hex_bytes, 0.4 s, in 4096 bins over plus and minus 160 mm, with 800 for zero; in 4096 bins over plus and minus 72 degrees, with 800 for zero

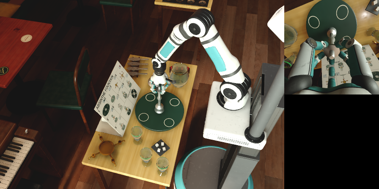R 43 1369 1137, 0 100 0, -100 0 -7, 42, tips 0 -29 146, 28 -9 146, 17 23 146, -17 24 147, -28 -8 146. Base. Camera 1609, -4 78 62, 100 5 0

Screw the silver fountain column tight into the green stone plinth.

7F98018027FB7F7D1BD47800800800800800800800800800800800800800800800800800800
